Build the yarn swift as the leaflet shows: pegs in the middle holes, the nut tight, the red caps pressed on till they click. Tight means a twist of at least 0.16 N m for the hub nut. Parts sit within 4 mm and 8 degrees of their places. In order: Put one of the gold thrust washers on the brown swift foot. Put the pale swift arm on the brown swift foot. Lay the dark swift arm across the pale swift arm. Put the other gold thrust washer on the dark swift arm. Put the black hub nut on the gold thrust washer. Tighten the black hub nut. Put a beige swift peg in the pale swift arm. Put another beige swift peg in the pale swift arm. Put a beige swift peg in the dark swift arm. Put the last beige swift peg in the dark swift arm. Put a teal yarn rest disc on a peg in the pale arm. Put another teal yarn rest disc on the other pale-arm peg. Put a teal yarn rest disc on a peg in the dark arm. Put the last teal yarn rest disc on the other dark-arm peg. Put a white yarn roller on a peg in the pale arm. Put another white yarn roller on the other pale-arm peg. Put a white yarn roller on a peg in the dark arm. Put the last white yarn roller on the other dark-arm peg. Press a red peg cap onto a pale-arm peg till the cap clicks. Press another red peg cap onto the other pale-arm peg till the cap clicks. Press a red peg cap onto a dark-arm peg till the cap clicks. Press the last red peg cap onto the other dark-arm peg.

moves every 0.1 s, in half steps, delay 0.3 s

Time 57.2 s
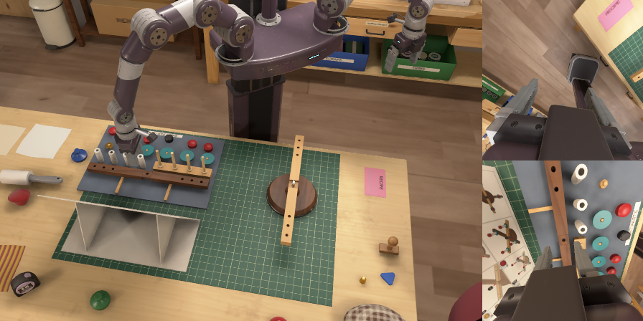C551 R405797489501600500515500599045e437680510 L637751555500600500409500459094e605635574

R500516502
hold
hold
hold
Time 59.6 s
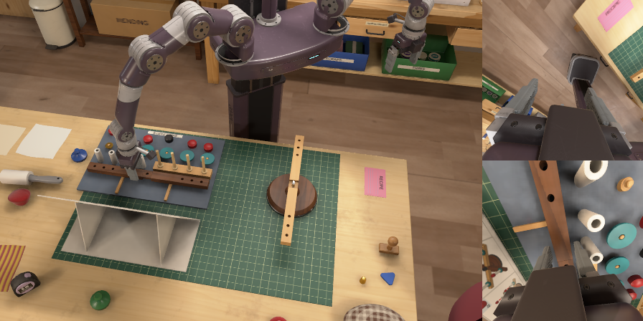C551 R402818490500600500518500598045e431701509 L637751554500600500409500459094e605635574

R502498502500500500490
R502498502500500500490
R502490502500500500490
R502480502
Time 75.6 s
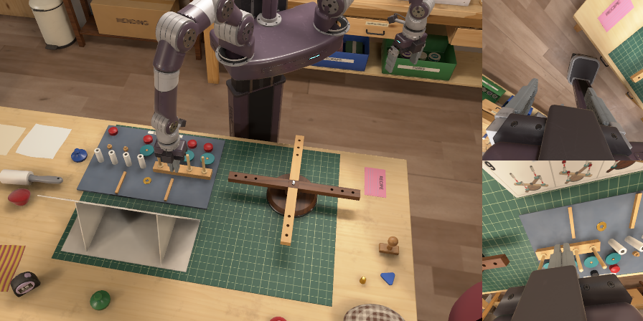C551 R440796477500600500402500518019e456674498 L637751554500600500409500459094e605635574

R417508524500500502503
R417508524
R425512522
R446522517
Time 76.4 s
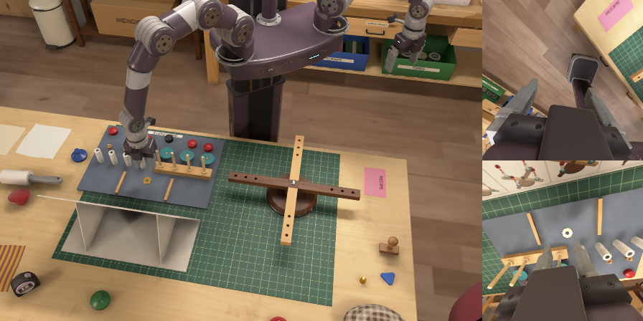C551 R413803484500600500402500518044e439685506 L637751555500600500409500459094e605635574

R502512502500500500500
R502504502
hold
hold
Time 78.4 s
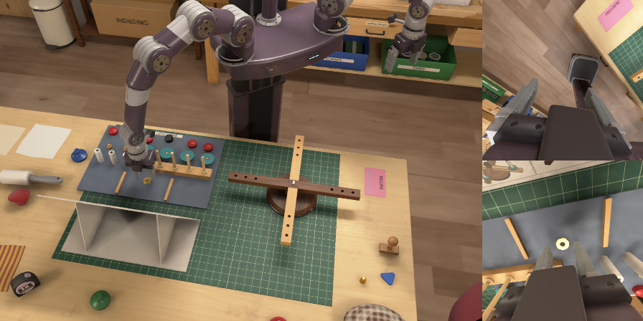C551 R411819485500600501402500518044e435699505 L637751554500600500409500459094e605635574

R502500502500500500493
hold
R502498500500500500493
hold
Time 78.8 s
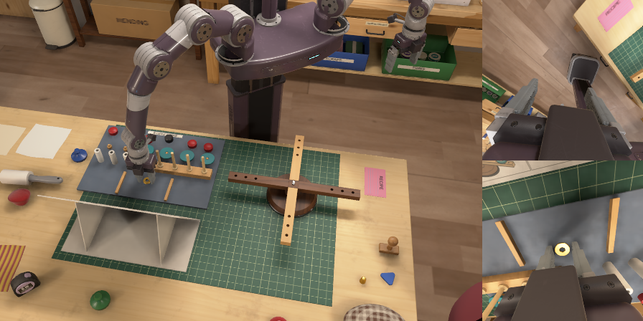C551 R411823485500600500402500518037e435703504 L637751554500600500409500459094e605635574

R500496502500500500493
R500488502
R504478500
R514464498
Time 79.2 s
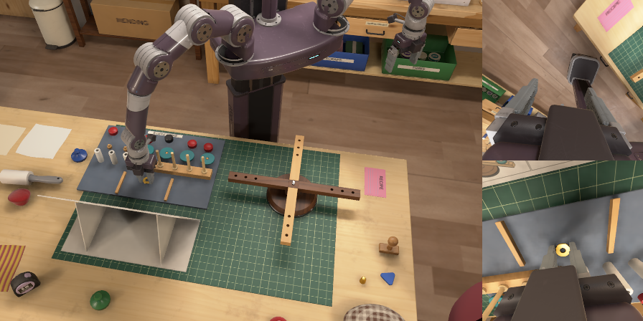C551 R411823485500600500402500518027e435703504 L637751554500600500409500459094e605635574

R528454495
R554452485
R583456476
R605462471
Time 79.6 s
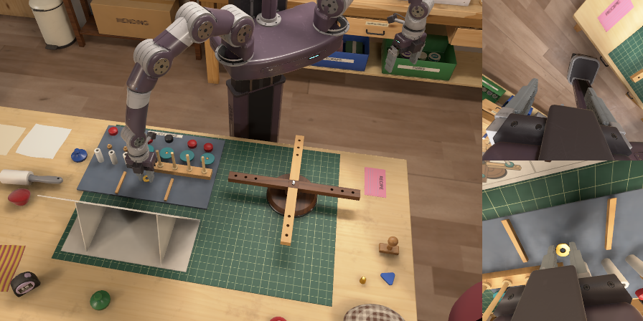C551 R413817485500600500402500518027e437696504 L637751554500600500409500459094e605635574

R619468467
R627470467
R629470469
R629470473
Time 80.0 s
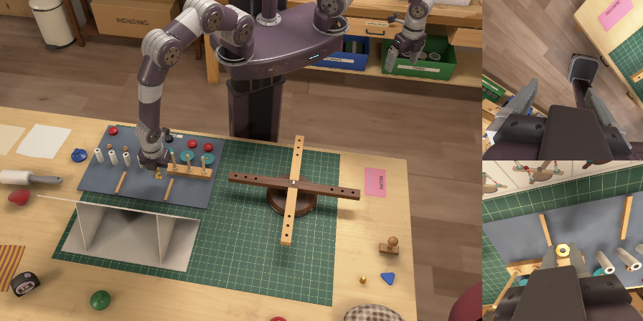C551 R428810480499600500402499518027e446688499 L637751555500600500409500459094e605635574

R629470477
R629472479
R631472481500500498500
R630472485
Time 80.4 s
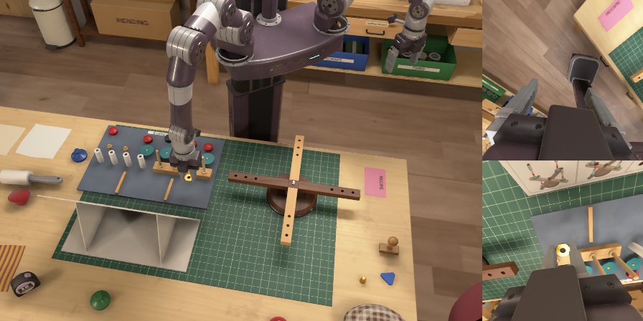C551 R455803473499600500402499518027e465679491 L637751554500600500409500459094e605635574

R630470487
R628470489
R628470493500500498500
R632472497
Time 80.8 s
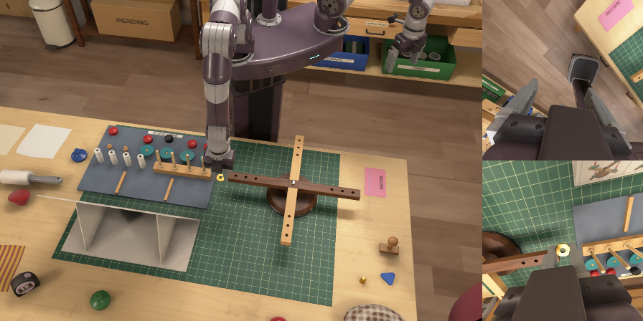C551 R483797468499600500402499518027e486673488 L637751554500600500409500459094e605635574

R630472497
R624476499
R612482501
R594494500
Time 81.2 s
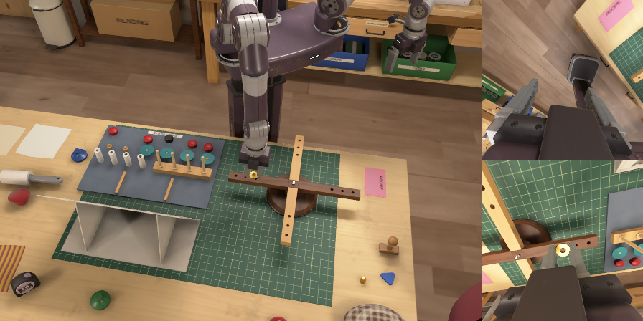C551 R511791467499600500402499518027e507669491 L637751554500600500409500459094e605635574

R574508502
R544522501
R520530501
R506526500
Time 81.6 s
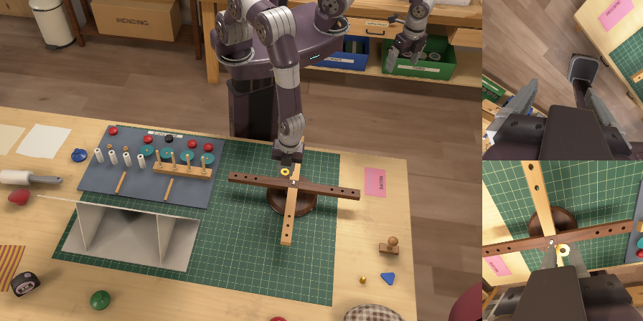C551 R536788467499600500402499518027e521669495 L638751555500600500409500459094e605635574

R500516500500500500500
hold
hold
hold
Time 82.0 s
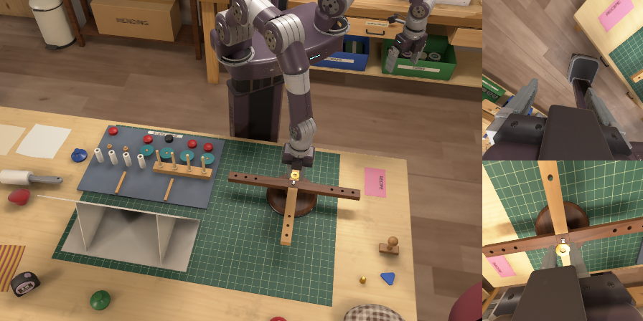C551 R542793467500600500402500518027e526674494 L638751554500600500409500459094e605635574

hold
hold
R494500502
hold
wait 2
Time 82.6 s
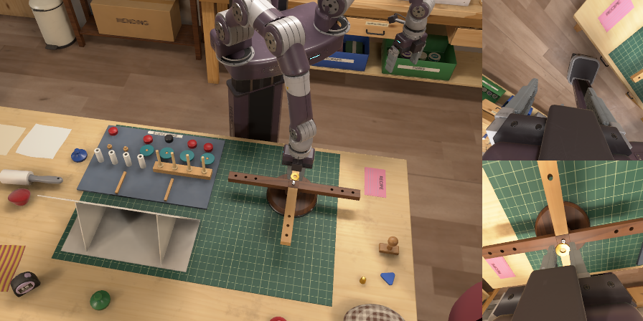C551 R542794467500600500402500518027e526675494 L638751554500600500409500459094e605635574

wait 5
R498506502
R500516506
R502526508
R502532506
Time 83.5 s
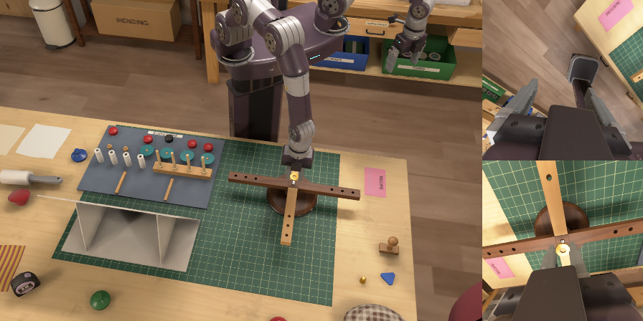C551 R542794467500600500402500518027e526675494 L638751554500600500409500459094e605635574

R500528504
R498522502
R498516502
R498510502
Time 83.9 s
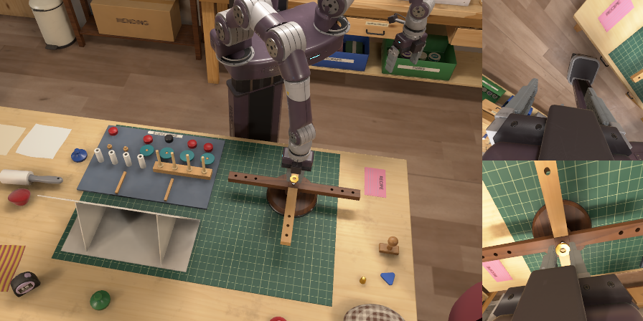C551 R542801468500600500402499518027e528681492 L638751554500600500409500459094e605635574

R498504502
hold
hold
R498502502
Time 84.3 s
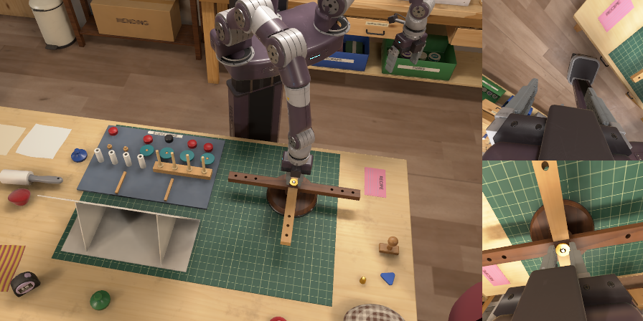C551 R542804468500600500402500518027e528683492 L638751554500600500409500459094e605635574

R498506502500500500519
hold
hold
hold
